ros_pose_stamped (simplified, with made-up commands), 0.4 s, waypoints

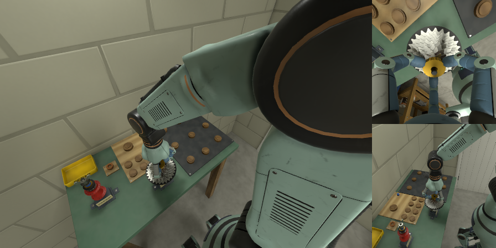R 321 88 140, 0 0 -100, -88 -48 0, 34, tips 0 -25 132, 22 12 132, -22 12 132. Base. Camera 39 163 645, 57 -40 -71, -58 -82 0
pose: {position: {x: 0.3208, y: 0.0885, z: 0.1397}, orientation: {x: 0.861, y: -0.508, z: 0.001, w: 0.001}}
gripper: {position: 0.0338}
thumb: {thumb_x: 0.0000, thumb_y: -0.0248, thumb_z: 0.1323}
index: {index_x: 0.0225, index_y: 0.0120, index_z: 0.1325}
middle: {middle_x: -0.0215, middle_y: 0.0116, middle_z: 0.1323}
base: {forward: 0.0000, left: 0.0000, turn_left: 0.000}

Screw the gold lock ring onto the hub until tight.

pose: {position: {x: 0.3200, y: 0.0889, z: 0.1400}, orientation: {x: 0.871, y: -0.491, z: 0.001, w: 0.000}}
gripper: {position: 0.0333}
thumb: {thumb_x: 0.0000, thumb_y: -0.0259, thumb_z: 0.1324}
index: {index_x: 0.0234, index_y: 0.0120, index_z: 0.1325}
middle: {middle_x: -0.0226, middle_y: 0.0116, middle_z: 0.1324}
